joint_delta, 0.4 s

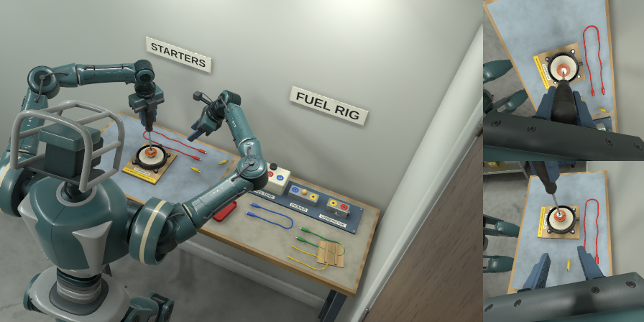R joints 106 38 -101 76 -46 77 114, 528 -122 194, -10 56 -82, 99 17 0, 49. L joints 122 12 -112 74 125 -85 111, 500 36 218, 0 -2 -100, 83 -56 1, 29. Torso joints 385. Base. Camera -611 -584 1387, 66 16 -73, 32 -94 9

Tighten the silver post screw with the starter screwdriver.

R499500500499500500499500 L470508541497463474210471 B500500500
